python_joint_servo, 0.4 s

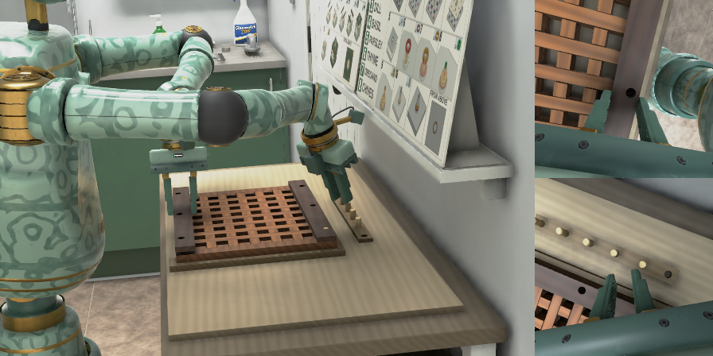R joints 95 19 -95 76 101 -76 47, 618 -54 84, 29 19 -94, 56 -83 0, 21. L joints 101 24 -108 131 97 -74 39, 311 21 60, -1 -24 -97, -100 1 1, 35. Torso joints 305. Base. Camera 300 -1679 606, 10 95 -28, 99 -12 -5
right.servo_j([1.660, 0.336, -1.660, 1.324, 1.762, -1.330, 0.817])
right.gripper.move(0.021)
left.servo_j([1.755, 0.427, -1.877, 2.283, 1.697, -1.293, 0.675])
left.gripper.move(0.035)
torso.move(0.305)
base.move(0.000, 0.000, 0.000)

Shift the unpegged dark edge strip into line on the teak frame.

right.servo_j([1.600, 0.039, -1.577, 0.890, 1.820, -1.336, 0.480])
left.servo_j([1.757, 0.428, -1.874, 2.287, 1.686, -1.292, 0.684])
left.gripper.move(0.000)
